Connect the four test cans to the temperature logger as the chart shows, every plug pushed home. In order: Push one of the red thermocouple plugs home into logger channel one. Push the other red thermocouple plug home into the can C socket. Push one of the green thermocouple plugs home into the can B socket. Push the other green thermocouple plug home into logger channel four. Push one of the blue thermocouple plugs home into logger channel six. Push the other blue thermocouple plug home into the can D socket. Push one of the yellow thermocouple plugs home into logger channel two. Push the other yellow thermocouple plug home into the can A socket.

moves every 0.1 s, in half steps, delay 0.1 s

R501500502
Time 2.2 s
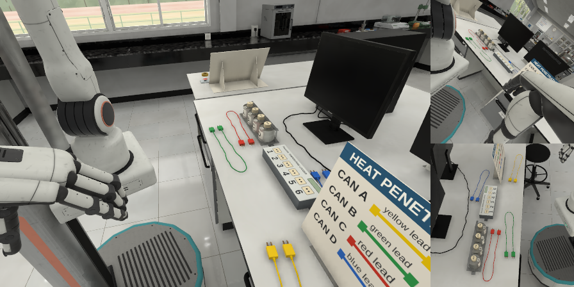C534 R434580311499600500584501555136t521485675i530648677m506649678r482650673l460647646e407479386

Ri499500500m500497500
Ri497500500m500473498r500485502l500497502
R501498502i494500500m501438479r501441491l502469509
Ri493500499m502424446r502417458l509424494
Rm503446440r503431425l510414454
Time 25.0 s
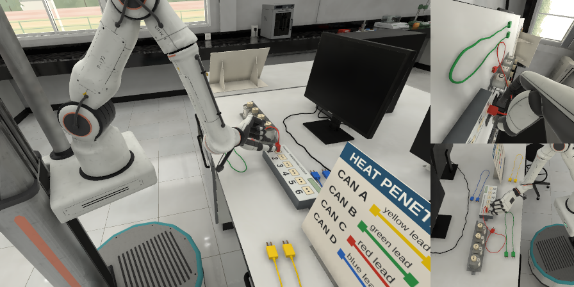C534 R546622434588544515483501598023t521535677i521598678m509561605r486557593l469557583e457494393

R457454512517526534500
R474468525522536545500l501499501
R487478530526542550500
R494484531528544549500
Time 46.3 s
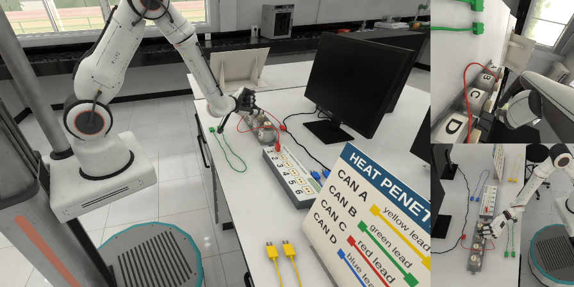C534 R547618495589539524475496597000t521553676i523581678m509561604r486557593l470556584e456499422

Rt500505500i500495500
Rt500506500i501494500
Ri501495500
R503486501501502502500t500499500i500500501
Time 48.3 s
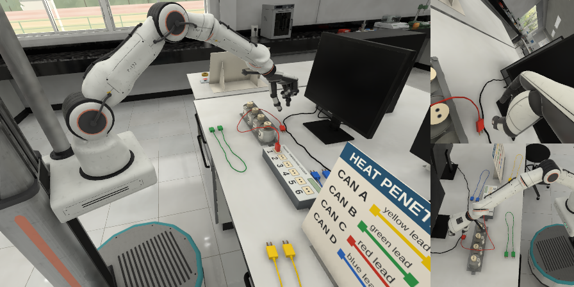C534 R581617506519596480583495556024t521535676i522598678m509562605r486557594l470556585e466519438

R514508503507556510500
R511510500505550507500
R506512499503542503500
R503514501503534501500
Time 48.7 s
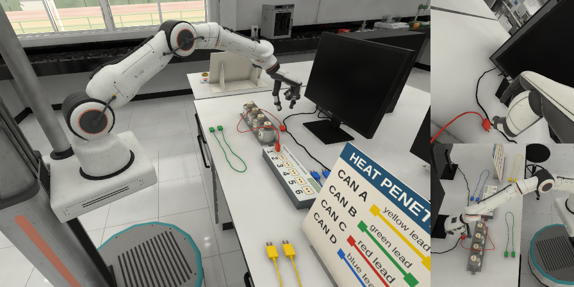C534 R583619507504598481598500520024t521535676i522598678m509562605r486557594l470556585e470530444

R502516499503524501500
R501516497503514501500
R498512496500508500500
R498508496
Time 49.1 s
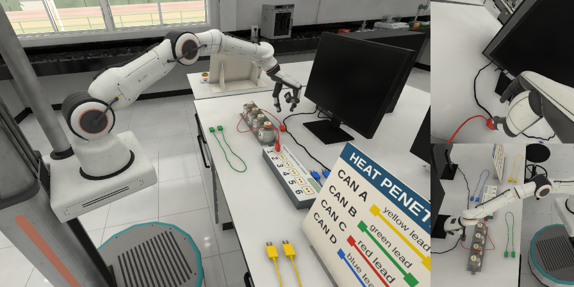C534 R583623507501599483600500506024t521535676i522598678m509562605r486557594l470556585e471536446

hold
R499498498
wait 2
R494506485497500499500
R487512471493500499500
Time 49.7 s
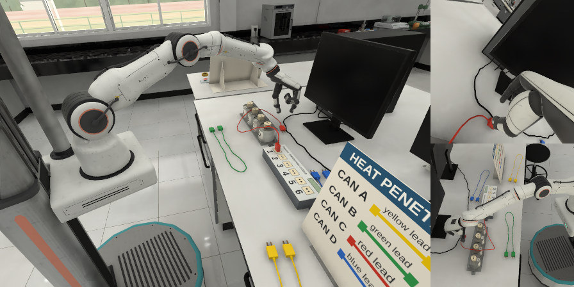C534 R583623506501598482600500506024t521535676i522598678m509562605r486557594l470556585e471536446

R482512464493496499500
R480514463493494499500
R485526470493494499500
R489538481
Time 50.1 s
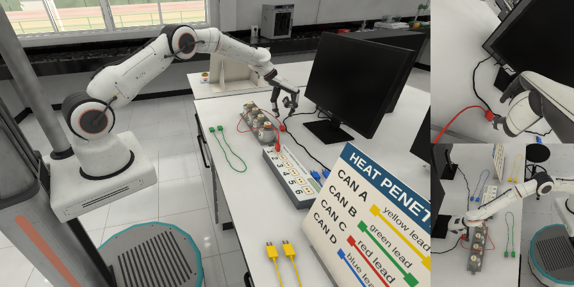C534 R579627499503597477600499509024t521535676i522598678m509562605r486557594l470556585e469529444

R495534489498498501500
R497520493
R498508496
hold
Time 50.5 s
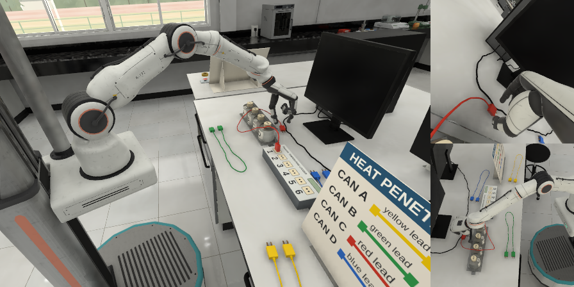C534 R578634497503597475599500511024t521535676i522598678m509562605r486557594l470556585e470530444

R499500498
hold
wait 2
R497504499507500495500i500499500
R496512502511498491500t500505499i500495499m500500499r500500499
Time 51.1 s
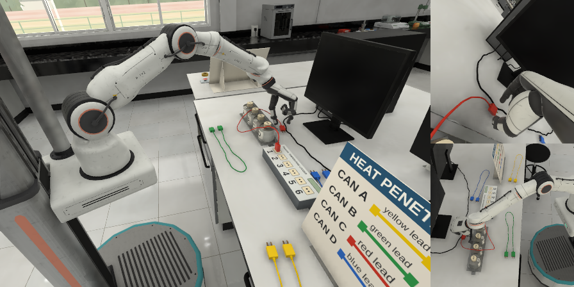C534 R578634497503597476599499511024t521535676i522598678m509562605r486557594l470556585e469529444

R496518502510498493500t500502500i500498500m499500500r500500501
R499518503t500502500i500497500r501500500
R501518502t501507499i501492498m500500498r500501497l501500497
R498514501t500502500i500498500m500500501r500501500l501500500
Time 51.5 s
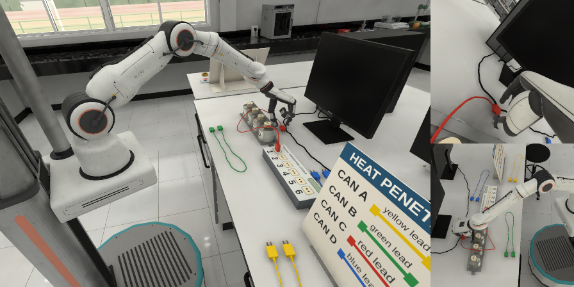C534 R578639498507598481599495512020t522537676i522595678m508561605r486557594l470556584e469529443

R498506501t500504499i500496499m500501500r499500500l500500499
R499502498t499498501i499503501m500501502r500499502l500500502
R499500498t500502500i500498500m500501500r500499500l500500501
Rt499498501i499501501m500500501r500500501
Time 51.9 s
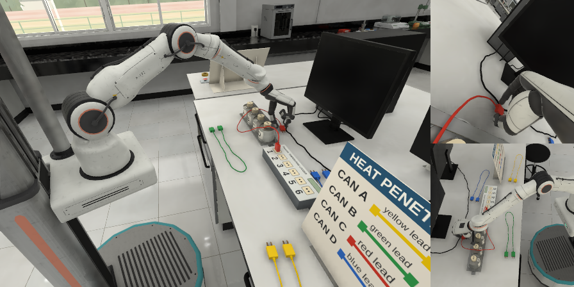C534 R578640499507598481599495512015t522540676i522592678m509562605r486557593l470556584e470530444

Rt500503500i500497500
R499500498t500503500i500496500
Rt500504500i500495500
Rt500503500i500496500
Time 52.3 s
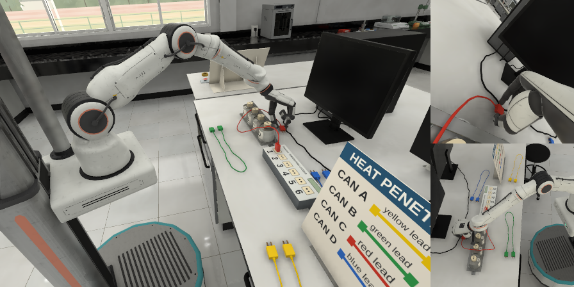C534 R578641499507598481599495512011t522543676i522589678m509562605r486557594l470556585e470530444

Rt500503500i499500500
Rt500504499i500494498m500500499r500500499l500500499
Rt501510497i502488496m500500496r500500496l501500496
Rt501515495i503482494m500499495
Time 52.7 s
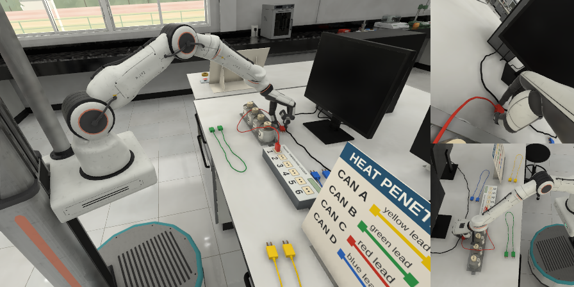C534 R578641499507598481599495512009t522545676i522587678m509562605r486557593l470556584e470530444

R499496498i502484495m500500495r500500496l501501496
Rt501516495m500500495r500500496l501501496
R499494498t501516496m500500496r500500496
R499490498m500500496r500501496l500501497
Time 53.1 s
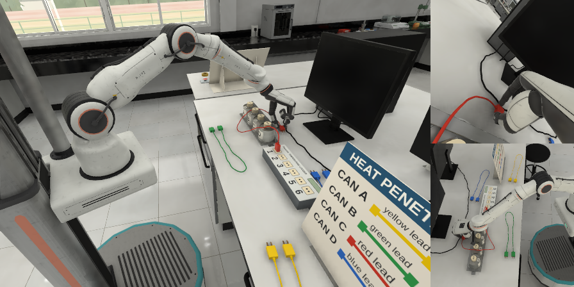C534 R578640499507598481599495512007t522545676i522586677m509562598r486557587l470557579e470530444

R498482496m500500496r500501496l500501497
R498474495
R499470492m500500496r500501496l500501497
R499468492
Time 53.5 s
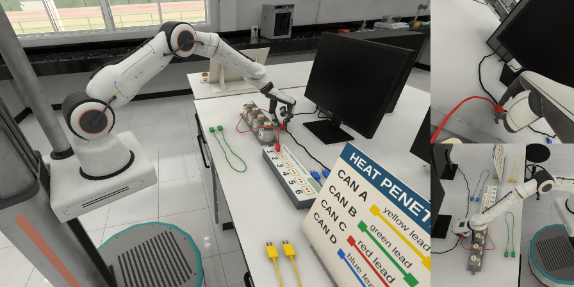C534 R578636498507598482599495512007t522546676i522586678m509562594r486558583l470558575e469527443

R499476494i503484495m500501496r499502498l500501498
R499482498
Rm500501498r499502499l500501499
hold
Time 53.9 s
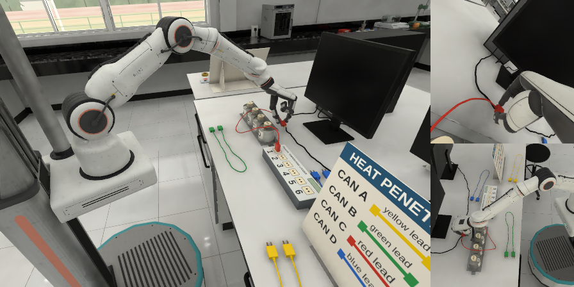C534 R578632497507598482599495512008t522546676i523586678m509563590r486559581l469559573e468525442

hold
R498484496503500501500t501514496i502485496r500501499
R499468494508500503500t501513496i502486496
R501460488520500506500
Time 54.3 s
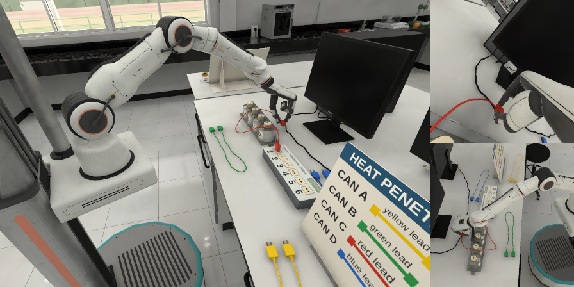C534 R578630497507598483599495512008t522546676i523586678m509564589r486561580l469560572e467523440

R501462487532500508500i502487496
R501464482541502508500t501512497i501487496
R498466481547504508500
R495470478548508505500
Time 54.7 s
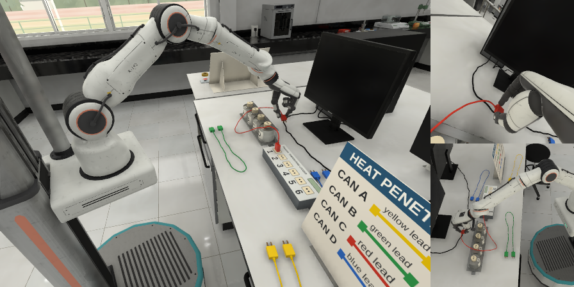C534 R578623496502600507599497510008t522545676i522586678m509563589r486561580l469560572e466513430

R490472478548512501500i502488496
R486474478546516495500
R483478481541516493500
R482484488531512495500
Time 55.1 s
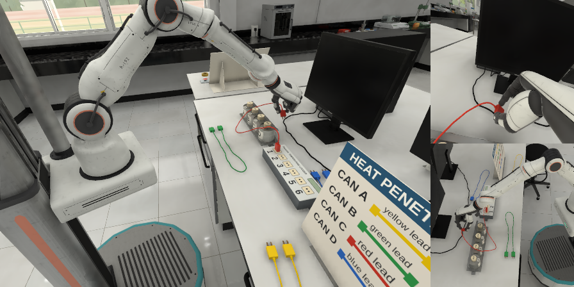C534 R577617494505593537600494501008t522545676i522586678m509563589r486561580l469560572e463506423

R483490490518512496500
R484492494512510497500
R484492494509510496500
R484490494511510495500
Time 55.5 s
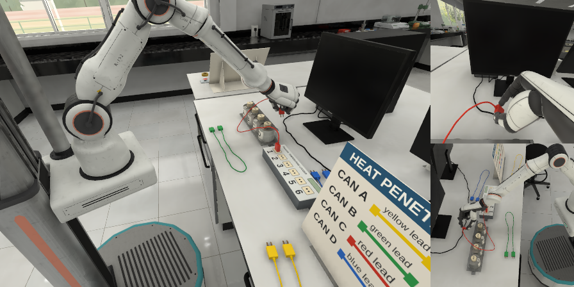C534 R574614492513585552599491490008t522545676i522586678m509563589r486561580l469560572e459501420

R476486491515514494500
R459480487520522491500
R446476482524528490500
R441476480525534491500
